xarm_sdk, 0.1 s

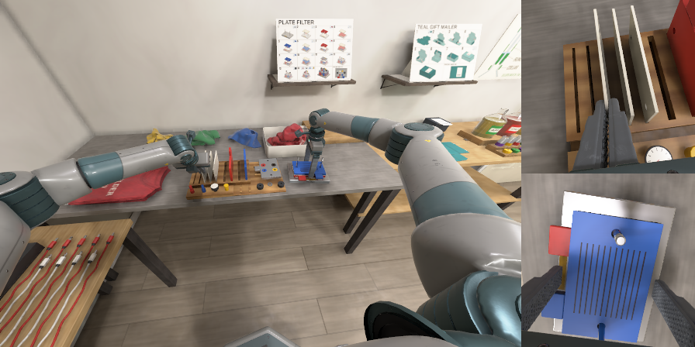R 718 -480 53, 0 0 -100, 94 -34 0, 114. L 803 36 96, 56 -12 -82, -21 -98 0, 3. Base. Head -18 41. Camera 137 -28 612, 72 -24 -66, -31 -95 0
right.set_servo_cartesian([718.5, -480.2, 52.6, 179.9, 0.3, 70.3])
right.set_gripper_position(759)
left.set_servo_cartesian([803.2, 36.1, 96.0, 180.0, -34.7, -12.4])
left.set_gripper_position(22)
base.move(0.0, 0.0, 0.0)
head.move(-18.3, 40.8)

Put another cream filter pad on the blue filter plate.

right.set_servo_cartesian([718.0, -480.7, 68.8, 179.8, 0.4, 70.3])
left.set_servo_cartesian([796.0, 37.9, 127.6, 180.0, -34.7, -12.5])
left.set_gripper_position(0)
base.move(-0.1, 0.0, 0.0)
